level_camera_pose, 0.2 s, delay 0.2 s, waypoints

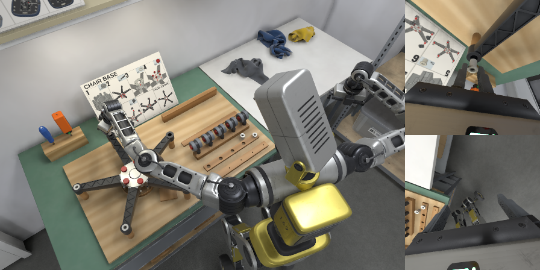R 577 867 747, 0 100 0, 96 0 -29, 110. L -434 966 720, -39 91 17, -40 0 -92, 24. Base. Camera 1124, 0 81 58, 100 1 0
R644717437500600500596500471110 L391742430461591517460500408024 B500500500

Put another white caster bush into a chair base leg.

L392742430461591517460500408020
